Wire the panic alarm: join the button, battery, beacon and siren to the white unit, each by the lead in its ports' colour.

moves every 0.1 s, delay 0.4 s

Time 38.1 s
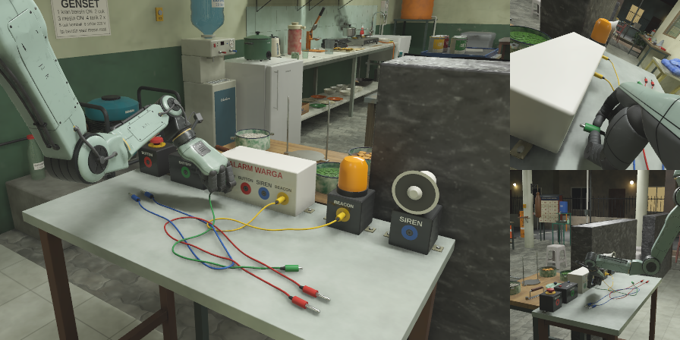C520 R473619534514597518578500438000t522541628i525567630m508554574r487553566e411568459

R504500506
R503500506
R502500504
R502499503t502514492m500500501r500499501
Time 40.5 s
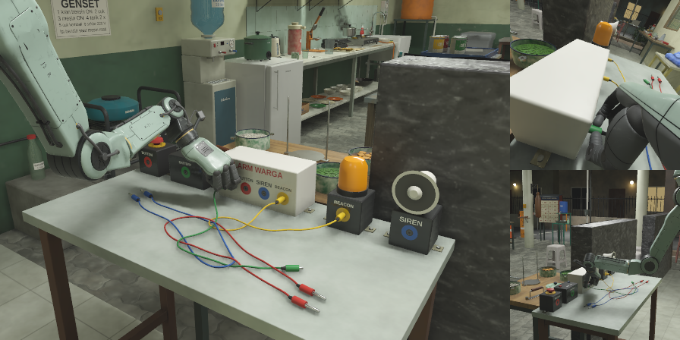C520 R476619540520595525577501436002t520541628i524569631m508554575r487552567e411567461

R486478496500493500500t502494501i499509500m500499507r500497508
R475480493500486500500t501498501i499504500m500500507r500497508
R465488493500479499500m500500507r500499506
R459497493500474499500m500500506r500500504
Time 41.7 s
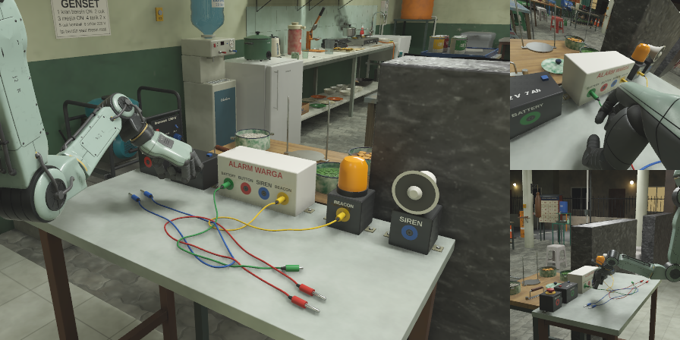C520 R443611534501595532600500500012t522535629i523578630m508552589r487548579e400575431

R471510496501481501500
R480507497501486501500
R489504499500492501500
R496502500500498501500
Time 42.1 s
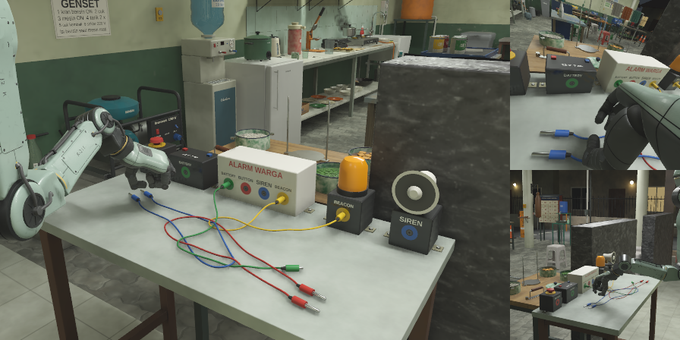C520 R424616532488594531592499540012t522535629i523578630m508552589r487548580e397576415

hold
hold
R498506506500499495500
R496512513499498490500
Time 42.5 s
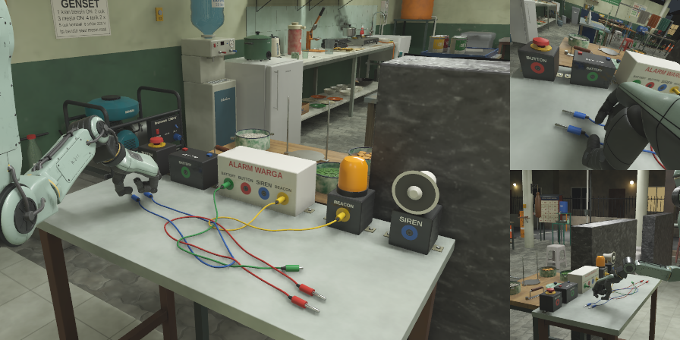C520 R417618530482594528583499555012t522535629i523578630m508552589r487548580e397575409

R493516516499498489500
R492517515500498491500
R492514507500499495500
R492510500499500499500
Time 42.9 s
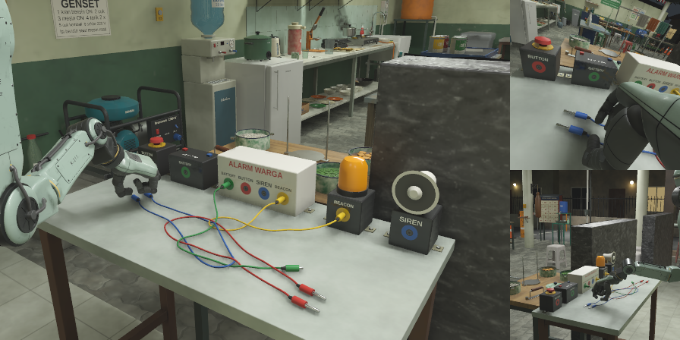C520 R416620532486595528583495556012t522535629i523578630m508552589r487548580e397575409

R492506495498500504500
R492503494496500507500
R494503496495500507500
R497504499496500506500
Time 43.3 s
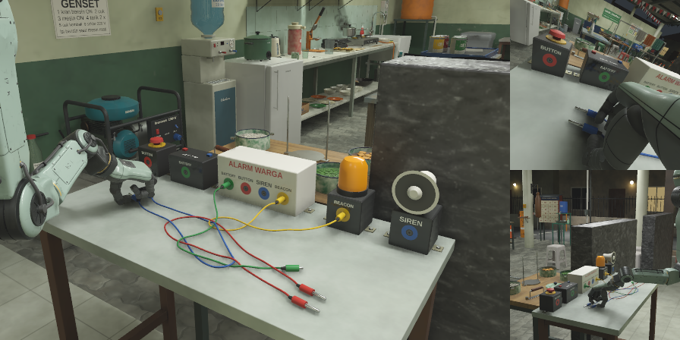C520 R413627537496596527581487557012t522535629i523578630m508552589r487548580e398576414

R499502499498500504500
R500501499t501500500
hold
Rt501499501
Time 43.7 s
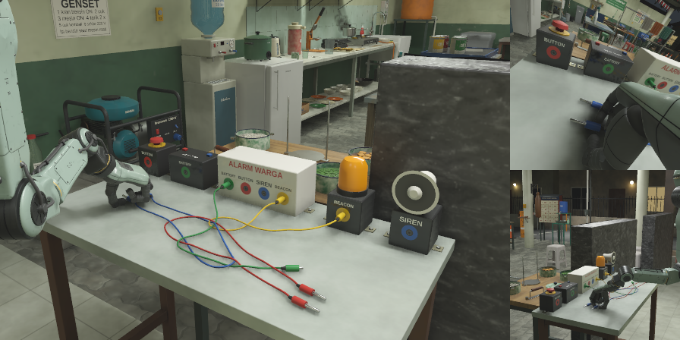C520 R410629535488597522582497558011t522535629i523578630m508552589r487548580e398576415

hold
Rt500501501i500499500
R500502500t500504500i501495500
hold
Ri501495500
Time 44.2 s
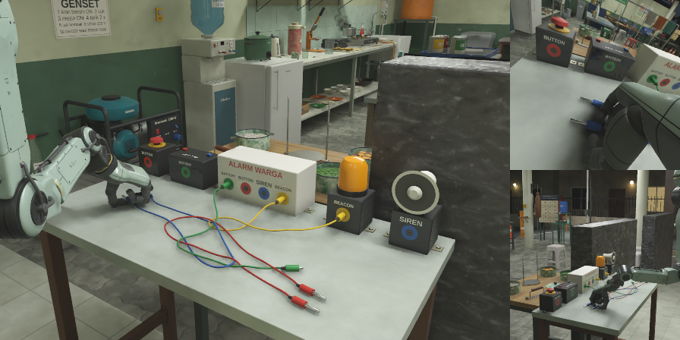C520 R410629534486597521582500558011t522535628i523578630m508552589r487548580e398576415

R500502500i500495500
Ri500495500
Rt499502501i500495501
Rt500502499i501496498
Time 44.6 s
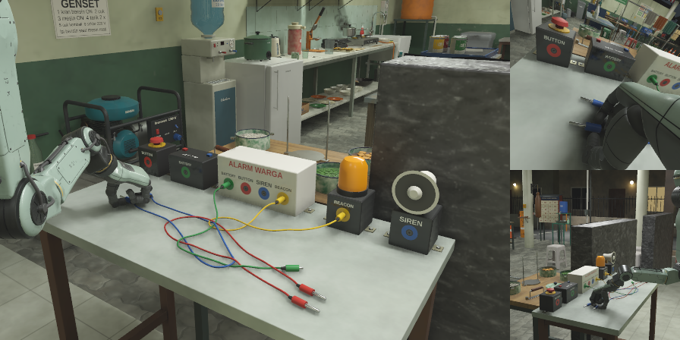C520 R410629534486597521582500558007t523538628i524574630m508552589r487548580e398576415

Rt501513493i503487492m500500497r500500497
Rt503523487i505479485m500499496r500500496
R500500500t503526485i504478484
R500491500t503527485i504477485m500500496r500500497
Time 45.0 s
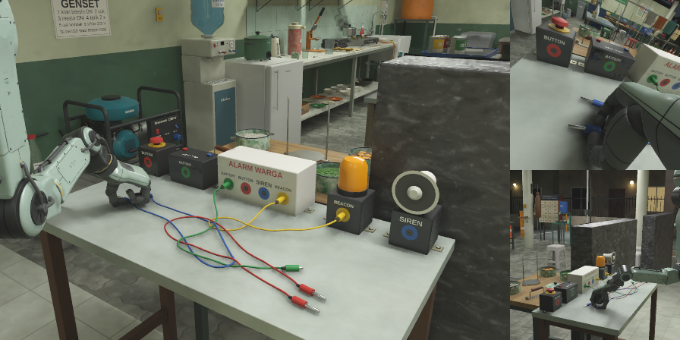C520 R410629534486597521582500558003t523539628i524569631m508552589r487548580e398576415

R501481500t503525486i505478486m500500496r500500497
R506473498500502500500t502521489i503481489m500500496r500500497
R513470495500506500500t502517491i503484491m500500496r500501497
R526477490500513499500t501513494i502487494m500500496r500501497
